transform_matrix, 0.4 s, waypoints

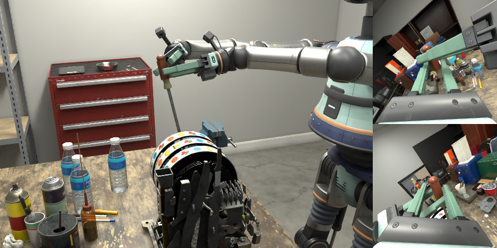R 721 48 1323, 43 90 -1, 72 -35 -60, 42. L 718 49 1303, 99 5 -11, -1 -88 -48, 30. Camera 941 1044 1540, -25 -90 -35, -96 28 -2
right matrix: 0.546 0.719 0.431 0.721 -0.249 -0.352 0.902 0.048 0.800 -0.600 -0.013 1.323; gripper: 0.042
left matrix: 0.125 -0.012 0.992 0.718 -0.480 -0.876 0.050 0.049 0.868 -0.483 -0.115 1.303; gripper: 0.030

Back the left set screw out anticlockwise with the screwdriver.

right matrix: 0.552 0.718 0.424 0.712 -0.244 -0.347 0.906 0.028 0.797 -0.603 -0.016 1.322
left matrix: 0.120 -0.007 0.993 0.719 -0.495 -0.867 0.054 0.052 0.860 -0.498 -0.108 1.304; gripper: 0.000
